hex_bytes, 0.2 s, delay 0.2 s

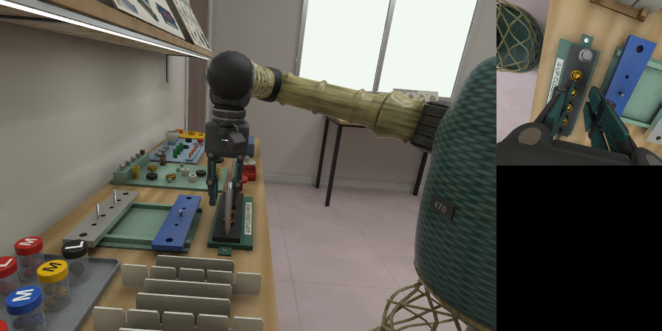R -32 241 564, -1 100 0, -100 -1 1, 28. Base. Camera 315, 2 30 95, 100 -7 0

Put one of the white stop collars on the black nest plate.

5769507ED800800800BB2800800800
